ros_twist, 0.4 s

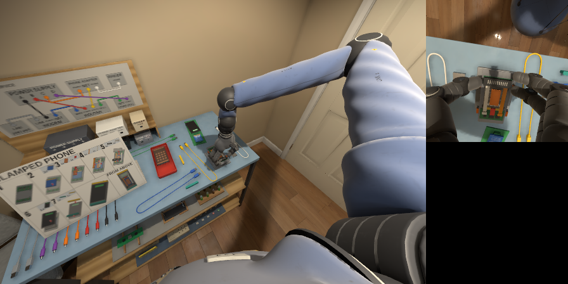R 595 -205 65, 0 1 -100, -35 94 1, 56, tips 0 -40 164, 15 39 166, -15 39 166. Base. Head -15 45. Camera 135 -27 695, 68 -17 -71, -25 -97 0

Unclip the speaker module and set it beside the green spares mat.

twist: {linear: {x: -0.001, y: 0.001, z: -0.020}, angular: {x: 0.00, y: 0.00, z: 0.00}}
gripper: {position: 0.056}
thumb: {thumb_x: 0.000, thumb_y: 0.000, thumb_z: 0.000}
index: {index_x: 0.000, index_y: 0.000, index_z: 0.000}
middle: {middle_x: 0.000, middle_y: 0.000, middle_z: 0.000}
cmd_vel: {linear: {x: 0.000, y: 0.000}, angular: {z: 0.000}}
head: {pan: 0.00, tilt: 0.00}
